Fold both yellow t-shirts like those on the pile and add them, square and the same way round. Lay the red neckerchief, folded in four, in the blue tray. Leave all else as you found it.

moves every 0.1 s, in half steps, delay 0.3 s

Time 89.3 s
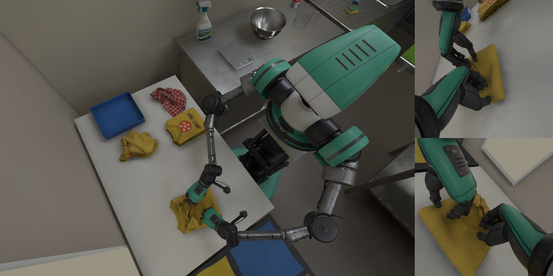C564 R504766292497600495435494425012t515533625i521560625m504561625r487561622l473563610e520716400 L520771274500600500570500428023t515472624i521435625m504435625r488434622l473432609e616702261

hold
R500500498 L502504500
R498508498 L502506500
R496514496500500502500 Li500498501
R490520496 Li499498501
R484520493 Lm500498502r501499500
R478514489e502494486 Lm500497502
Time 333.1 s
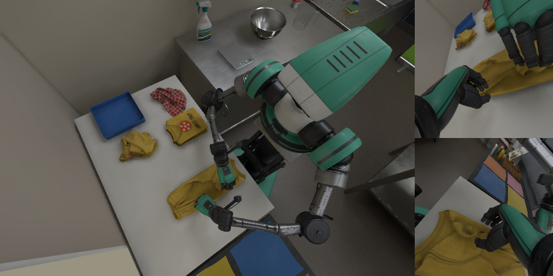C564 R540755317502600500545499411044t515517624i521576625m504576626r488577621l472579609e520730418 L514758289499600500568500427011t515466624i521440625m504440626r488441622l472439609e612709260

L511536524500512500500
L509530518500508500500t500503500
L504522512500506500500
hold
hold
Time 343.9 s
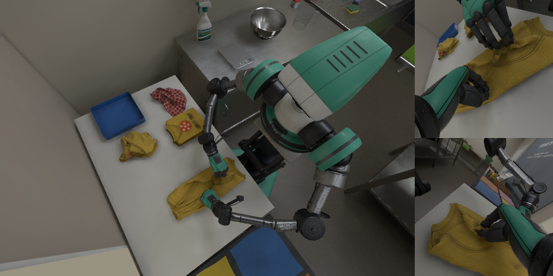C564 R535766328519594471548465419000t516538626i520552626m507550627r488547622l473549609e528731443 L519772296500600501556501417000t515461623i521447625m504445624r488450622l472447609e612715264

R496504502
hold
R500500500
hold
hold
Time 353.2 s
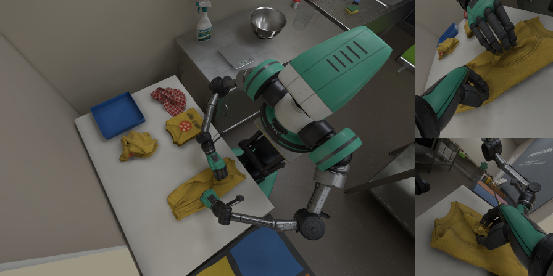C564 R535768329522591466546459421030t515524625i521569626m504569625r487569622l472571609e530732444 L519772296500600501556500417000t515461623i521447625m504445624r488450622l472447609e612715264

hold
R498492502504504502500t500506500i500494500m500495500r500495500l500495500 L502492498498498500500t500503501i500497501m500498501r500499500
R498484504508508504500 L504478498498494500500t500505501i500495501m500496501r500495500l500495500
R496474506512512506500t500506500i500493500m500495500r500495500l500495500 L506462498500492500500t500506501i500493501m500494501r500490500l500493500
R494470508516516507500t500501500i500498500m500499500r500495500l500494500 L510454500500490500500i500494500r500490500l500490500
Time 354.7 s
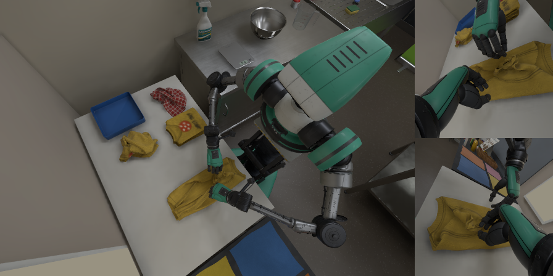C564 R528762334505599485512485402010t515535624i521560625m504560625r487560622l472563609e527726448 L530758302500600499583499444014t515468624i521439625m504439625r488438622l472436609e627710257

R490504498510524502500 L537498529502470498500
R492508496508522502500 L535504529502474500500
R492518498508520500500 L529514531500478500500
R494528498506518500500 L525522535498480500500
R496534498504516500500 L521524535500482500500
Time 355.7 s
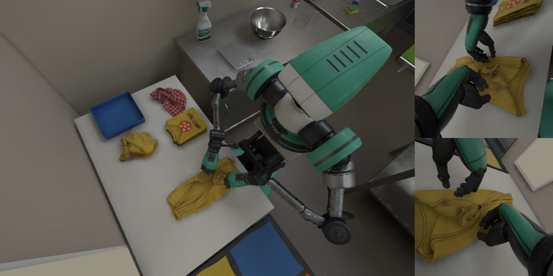C564 R522770335502600500472501404012t515533625i521560625m504560625r487561622l472563609e531733443 L548764319500600499599500487014t515468624i521439625m504439625r488438622l472436609e638716260

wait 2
R500500500
R500502500
R500504500
R500506500
R500506500
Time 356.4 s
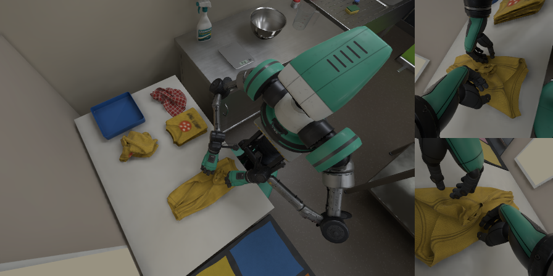C564 R522772335502600500471501404012t515533625i521560625m504560625r487561622l472563609e531733443 L548765320500600499599500489014t515468624i521439625m504439625r488438622l472436609e638717261

R500504500
R500504500
R500504500
hold
hold
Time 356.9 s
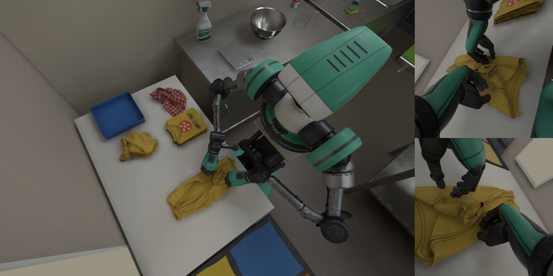C564 R522773335502600500471501404012t515533625i521560625m504560625r487561622l472563609e531733443 L548765320500600499599500489014t515468624i521439625m504439625r488438622l472436609e638717261

L500502502
R500502500 L500506506
R500504500 L500510508
Rm500501501 L500512508
L500512508500502500500
R500504500r500501500 L500512506
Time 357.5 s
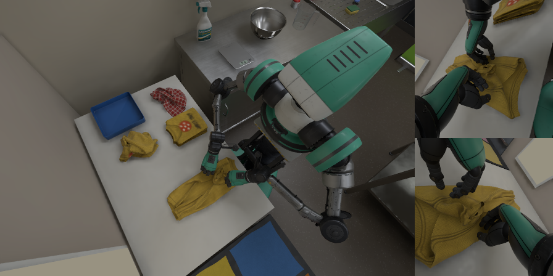C564 R522774335502600500471501404012t515533625i521560625m504560625r487561622l472563609e532733443 L548766320500600499599500489014t515468624i521439625m504439625r488438622l472436609e638718261

Rt500500499 L500514504
L502516502
R500504500 L502514500
L502510498
L504506494
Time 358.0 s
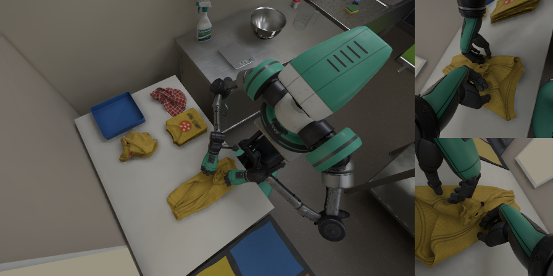C564 R522774334502600500471501404012t515533624i521560625m504560625r487561622l472563609e532733443 L548770322500600499599500488014t515468624i521439625m504439625r488438622l472436609e637720263

Ri500501501 L508504490
Rt500500501 L510502488m499499500
L510500486
Rm500502501 L510500486
L510500486
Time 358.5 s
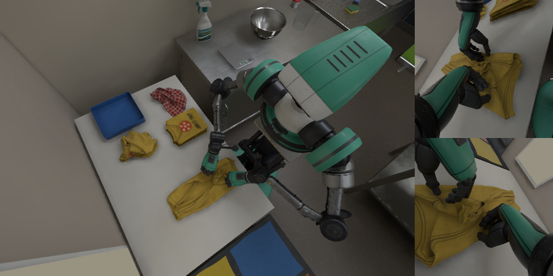C564 R522774334502600500471500404012t515533624i521560626m504560625r487561622l472563609e532733443 L550771320500600499599500488014t515468624i521439625m504439625r488438622l472436609e640719262

Rr500500499 L510500488
L508500488
L508500488
Ri501502500r500500501 L506500490
L506500492
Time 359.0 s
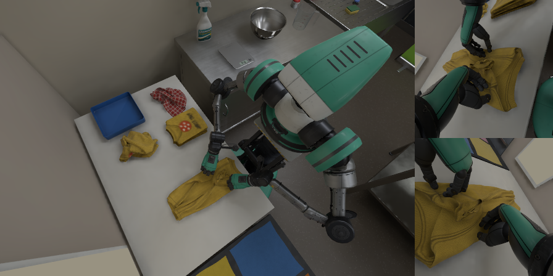C564 R522774334502600500471500404012t515533625i521560626m504560625r487561621l472563609e532733443 L552771317500600499599500488015t515468624i521439625m503438625r488438622l472436609e644716261

Rm500502500 L504500494
hold
hold
Ri500501500
hold
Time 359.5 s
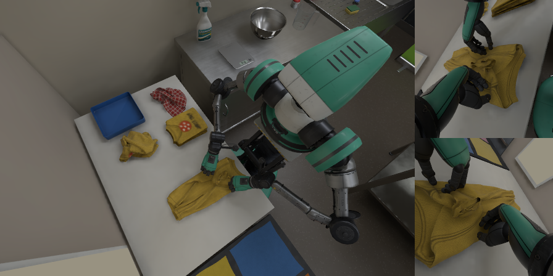C564 R522774334502600500471501404013t515533625i521561625m504561625r487561622l472563609e532733443 L554771315500600499599500488015t515468624i521439625m503438625r488438622l472436609e646714260

Rt501500500
R500502500t501497500i500504501m499505501r500503500l500503500 L500496500t500503500i500497500m501498500r500497500l500497500
R498484500t501490500i499511501m499511501r500508500l501508500 L498480498t500509500i500492500m501492500r500491500l500492500
R498464498t500487499i499513500m500513500r500509500l500509500 L496462496i500492500
R494444496500502500500t500491500i500508500m500508500r500506500 L492448492500498500500m500495500l500495500
R490440494t500498500i500500499m501500500 L488444486502496500500
R482450489500504500500t500502500i500497500m500497500 L477454481502494498500e482482489
R477466485500506500500m500497500 L465468473500492498500e472490491
R469476481500506500500 L449478466500492500500
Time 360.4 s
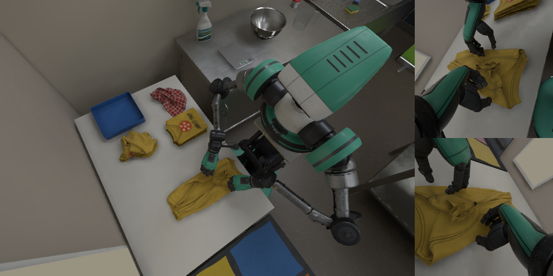C564 R521767334502600500471501404036t515522624i521573626m504574625r487570622l472572610e530732442 L553764314500600499599500489031t515476624i521430625m504430625r488430622l472428609e645712259

R463480479502506500500 L439480460500490500500
R457482475500506500500 L428482452500490500500
R455484473500508500500 L422486451500490500500
R453488472500508500500 L418488449500490502500
R453492470500506502500 L416490451498490502500
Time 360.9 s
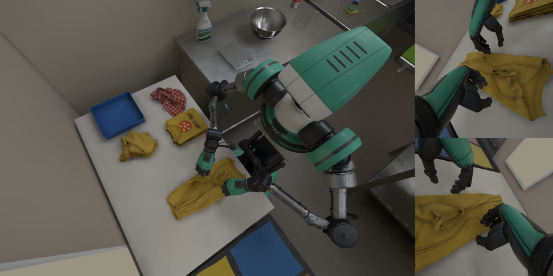C564 R514758330502600501467501406031t515524624i521570626m504570625r487571622l472573609e525732435 L542756306500600500600500496032t515476624i521430625m504430625r488429622l472428609e638710257

R455494471500506502500 L418494453498492502500
R455496471500506502500 L423498457500492500500e444498510
R453500470498504500500 L421500459e442496512
R453506464 L417504459e439496518
R451510462 L411508461e435498522
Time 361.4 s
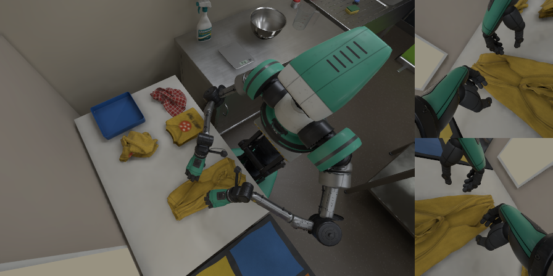C564 R501755322502600501461502408031t515524624i521570626m504570625r487571622l472573609e521731423 L519753292501600500600499505032t515476624i521430625m504430625r488429622l472428609e620712259

R451512458 L409510463
R453518458 L415516467
R459520461 L423518470
R469524469 L437522480
R479528477 L454524488
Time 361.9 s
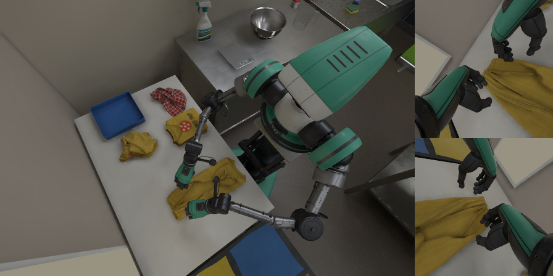C564 R490758312503600501460502408031t515524624i521570626m504570625r487571622l472573609e519729414 L499754283501600501600499506032t515476624i521430625m504430625r488429622l472428609e605711264

R487538484 L474534495
R494548488 L486544498
R498548494 L494544502
R500536498 L498532502
R502520500 L498516502
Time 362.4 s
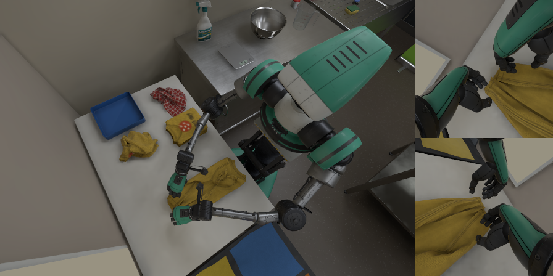C564 R483766304503600501460502408031t515524624i521570626m504570625r487571622l472573609e520728405 L484761278501600501600499506032t515476624i521430625m504430625r488429622l472428609e592712273

L500506500
hold
hold
hold
R500500500
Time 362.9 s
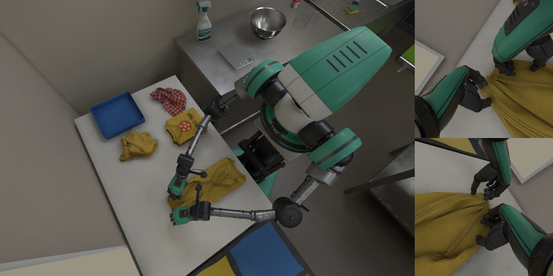C564 R483773304502600500460501408031t515524624i521570626m504570625r487571622l472573609e521730405 L483767278500600500600499506032t515476624i521430625m504430625r488429622l472428609e591713275

R500502500
R500504500
R500504500
R500504500
R500506500
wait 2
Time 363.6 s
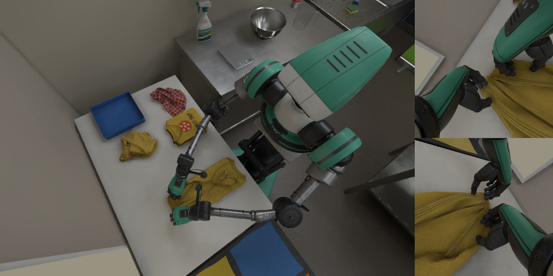C564 R483774304502600500460501408031t515524624i521570626m504570625r487571622l472573609e521730405 L483767278500600500600500506032t515476624i521430625m504430625r488429622l472428609e592713274

R500504500
hold
Rt499500501i501501500
R502504502
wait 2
Rm501500500 L500502500500498500500
R500506500t500499500 L502506502500496500500
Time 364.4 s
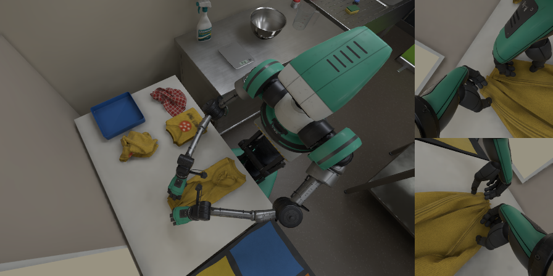C564 R483774304502600500460501408031t515524625i521570625m504570625r487571622l472573609e521730405 L483767278500600500600500506032t515476624i521430625m504430625r488429622l472428609e592713274

L502508504500492500500
L504510502500490502500
R500506502i499501500 L502510502498490502500
Rt501499499m499501500 L502510502498492500500
L502506504500494500500
